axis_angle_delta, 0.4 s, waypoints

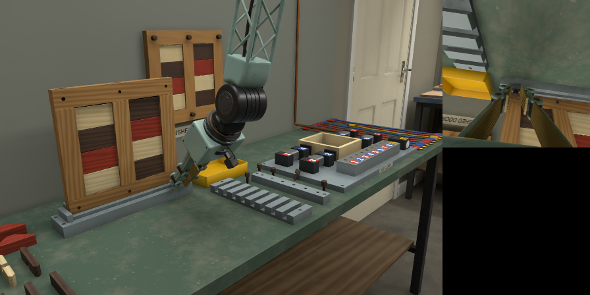R 876 227 40, 70 0 -72, 0 100 0, 25. Base. Camera 87 803 412, 71 -65 -28, -68 -73 -3

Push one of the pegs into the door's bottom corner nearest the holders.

position: -0.9 -0.1 -0.1; rotation: 0.34 -0.89 0.31 1.0
base: 0.0 0.0 0.1
